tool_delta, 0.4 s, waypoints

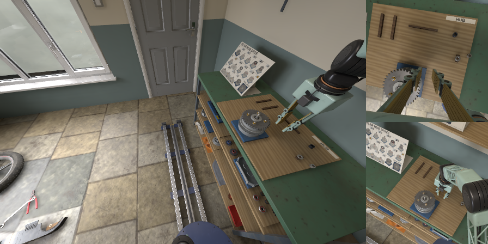R 522 489 391, 4 99 9, 27 8 -96, 37. Camera 647, 0 77 64, 100 0 0

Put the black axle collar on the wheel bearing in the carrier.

R593557543496496445500
